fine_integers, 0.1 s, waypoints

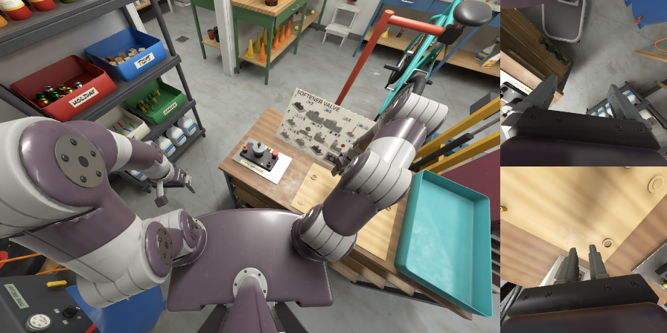R 362 -436 120, 0 2 -100, -14 99 1, 23. L 235 247 281, 0 0 -100, 0 100 0, 94. Base. Camera 7 -3 856, 48 -1 -88, -3 -100 0
36220,-43579,11986,-2165,31288,241,2257,23538,24679,28074,-5,-31412,30,9400,0,0,0

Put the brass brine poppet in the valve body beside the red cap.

32712,-51813,10097,-4304,31083,81,2257,23552,24753,28051,-6,-31417,13,9400,-5,-1,4
